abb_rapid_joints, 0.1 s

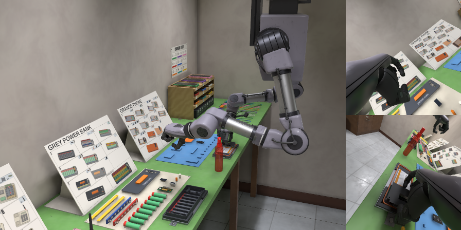R joints -31 25 116 56 -67 -71, 225 -268 23, 0 0 -100, 30 95 0, 28, tips 15 17 108, 24 77 109, 5 44 72, -11 40 64, -27 38 58. L joints -21 15 129 36 -42 -22, 428 230 203, 45 -21 -87, -79 36 -50, 10, tips 16 -29 108, 22 -64 110, 5 -43 74, -11 -40 66, -27 -37 59. Torso joints 682. Base. Camera 89 1575 758, 22 -93 -30, -97 -23 -2
T_ROB_R: MoveAbsJ [-31.5,24.9,116.3,56.3,-67.3,-71.1], vmax, fine, tool0;
T_ROB_R: g_MoveTo 28.4;
T_ROB_R: Set_thumb [15.2,16.7,108.1];
T_ROB_R: Set_index [23.6,76.5,109.2];
T_ROB_R: Set_middle [5.0,43.7,72.3];
T_ROB_R: Set_ring [-11.4,40.3,64.5];
T_ROB_R: Set_little [-27.2,38.2,57.8];
T_ROB_L: MoveAbsJ [-21.4,14.9,129.2,35.6,-42.2,-21.9], vmax, fine, tool0;
T_ROB_L: g_MoveTo 10.3;
T_ROB_L: Set_thumb [15.5,-28.6,108.2];
T_ROB_L: Set_index [22.5,-64.4,109.7];
T_ROB_L: Set_middle [5.0,-43.5,74.3];
T_ROB_L: Set_ring [-11.3,-40.3,65.5];
T_ROB_L: Set_little [-27.0,-37.4,59.3];
Set_torso [682.4];
Set_base [0.0,0.0,0.0];

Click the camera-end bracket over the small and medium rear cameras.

T_ROB_R: MoveAbsJ [-31.4,24.5,116.0,56.1,-67.3,-71.5], vmax, fine, tool0;
T_ROB_R: g_MoveTo 27.4;
T_ROB_R: Set_thumb [15.2,17.9,108.0];
T_ROB_R: Set_index [23.6,75.5,109.4];
T_ROB_R: Set_middle [5.0,43.7,72.4];
T_ROB_R: Set_ring [-11.4,40.3,64.6];
T_ROB_R: Set_little [-27.3,38.3,57.2];
T_ROB_L: g_MoveTo 10.6;
T_ROB_L: Set_thumb [15.4,-27.9,108.4];
T_ROB_L: Set_index [22.7,-64.5,109.7];
T_ROB_L: Set_middle [5.0,-43.5,74.4];
T_ROB_L: Set_ring [-11.5,-40.3,65.2];
T_ROB_L: Set_little [-27.5,-38.2,58.9];
